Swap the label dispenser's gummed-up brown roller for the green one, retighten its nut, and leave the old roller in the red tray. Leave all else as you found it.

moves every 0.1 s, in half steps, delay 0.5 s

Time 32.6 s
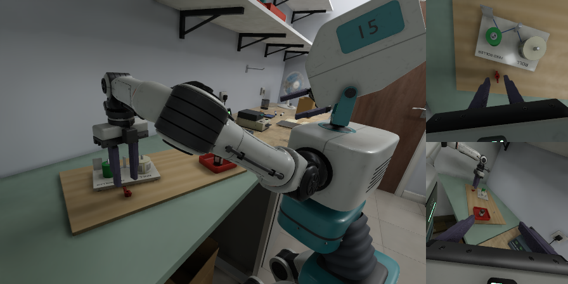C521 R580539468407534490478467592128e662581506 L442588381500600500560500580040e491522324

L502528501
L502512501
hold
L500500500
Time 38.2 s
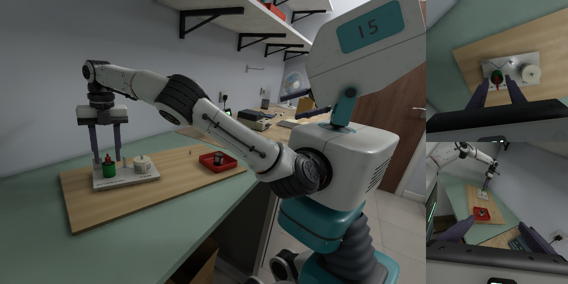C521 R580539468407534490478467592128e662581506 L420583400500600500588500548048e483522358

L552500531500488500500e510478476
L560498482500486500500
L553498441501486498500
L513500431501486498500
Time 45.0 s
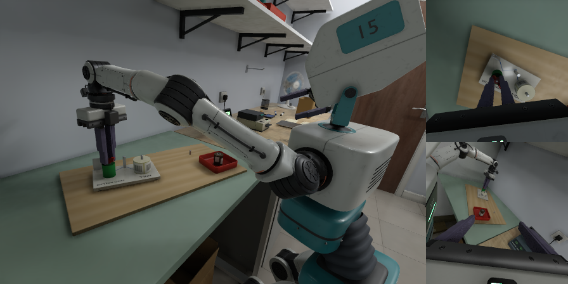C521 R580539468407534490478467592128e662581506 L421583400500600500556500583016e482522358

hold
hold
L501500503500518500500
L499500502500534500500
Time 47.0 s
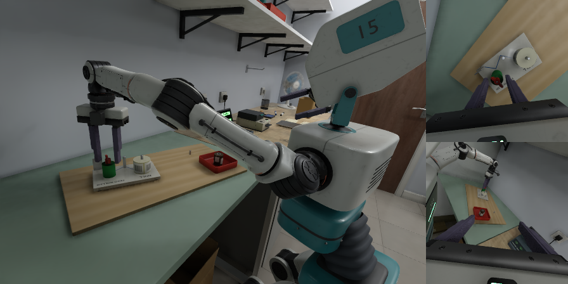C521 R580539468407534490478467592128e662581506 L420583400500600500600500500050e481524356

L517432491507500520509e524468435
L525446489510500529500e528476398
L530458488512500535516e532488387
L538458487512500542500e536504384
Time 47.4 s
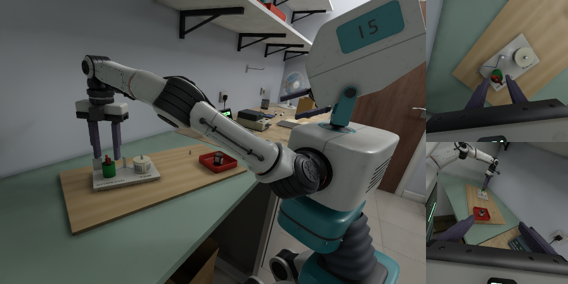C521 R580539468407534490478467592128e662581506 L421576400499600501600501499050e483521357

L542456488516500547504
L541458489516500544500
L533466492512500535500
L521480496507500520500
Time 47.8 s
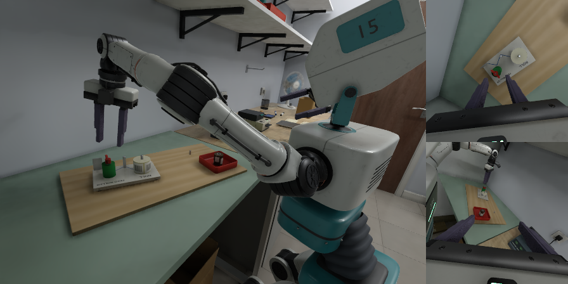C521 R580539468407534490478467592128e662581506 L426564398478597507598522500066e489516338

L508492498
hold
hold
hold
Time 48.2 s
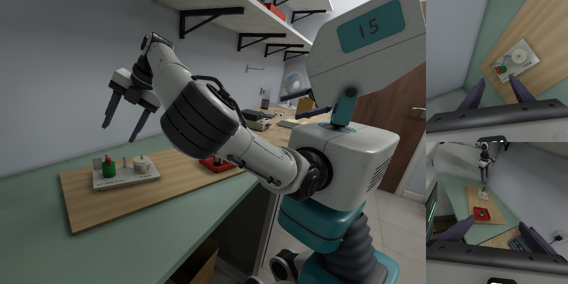C521 R580539468407534490478467592128e662581506 L434555395448584517585552505070e495522318

hold
hold
hold
hold
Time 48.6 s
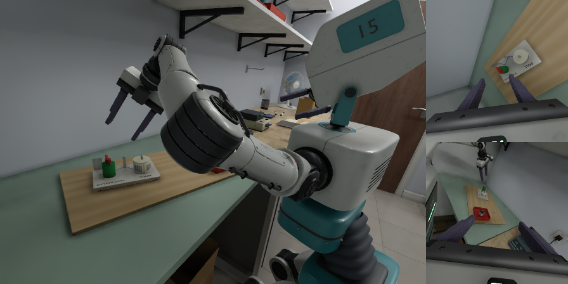C521 R580539468407534490478467592128e662581506 L435554395445582518583555505070e496524316

hold
hold
hold
hold
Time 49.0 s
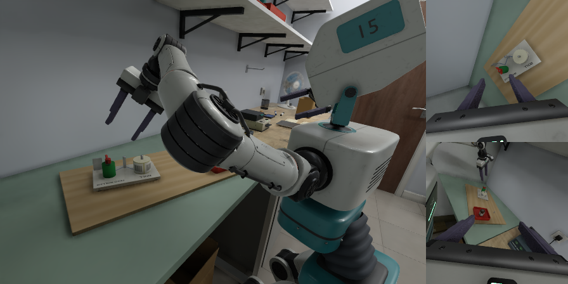C521 R580539468407534490478467592128e662581506 L435554395445582518584555505070e496523316

hold
hold
hold
hold
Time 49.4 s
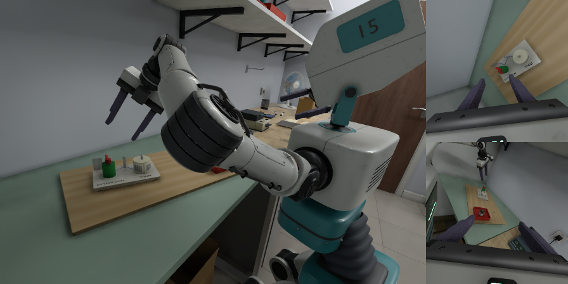C521 R580539468407534490478467592128e662581506 L435554395446582518584555505070e496523316

done
